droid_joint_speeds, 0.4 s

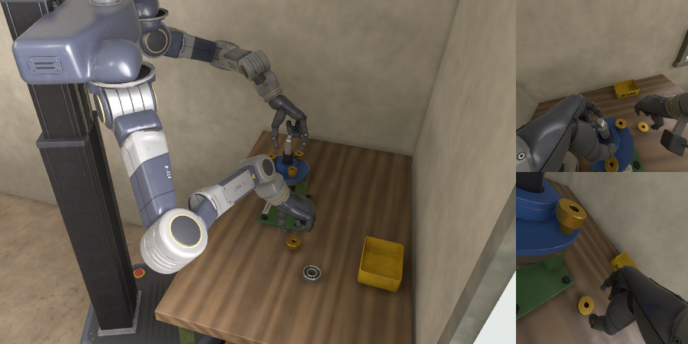R joints 65 59 -112 108 20 -61 63, 460 -197 71, 0 -1 -100, 100 0 0, 32, tips 15 14 124, 15 79 125, 6 43 74, -10 40 66, -21 39 59. L joints 33 67 -84 109 48 -64 69, 459 -35 233, -10 -41 -91, -97 26 -1, 36, tips 15 -12 125, 15 -82 126, 6 -44 74, -9 -40 66, -22 -39 59. Torso joints 581. Base. Camera 248 -970 821, 11 81 -58, 99 -12 2

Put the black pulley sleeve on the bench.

[0.00, 0.00, 0.00, 0.00, 0.00, 0.00, 0.00, 0.67, 0.000, 0.000, 0.000, 0.000, 0.000, 0.000, 0.000, 0.000, 0.000, 0.000, 0.000, 0.000, 0.000, 0.000, 0.000, 0.05, -0.14, -0.12, -0.04, -0.14, 0.10, -0.04, 0.76, 0.000, -0.013, -0.002, 0.003, 0.019, -0.002, 0.000, 0.000, 0.000, 0.000, 0.000, 0.000, 0.000, 0.000, 0.000, 0.000, 0.000, 0.000, 0.000]
